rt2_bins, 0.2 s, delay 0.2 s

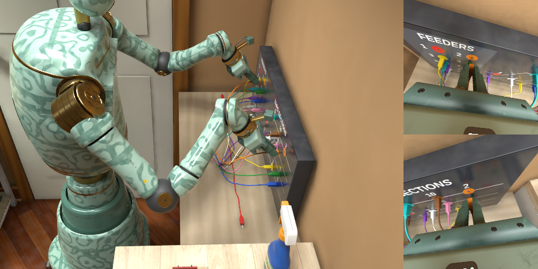R 602 -215 224, 71 -4 -70, -6 -100 -1, 11. L 627 144 240, 71 -3 -71, -5 -100 -1, 11. Base. Camera 257 -1037 1026, 11 74 -66, 99 -12 4

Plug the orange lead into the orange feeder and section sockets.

0 133 128 129 128 128 128 255 133 128 128 128 128 128 255 128 128 128
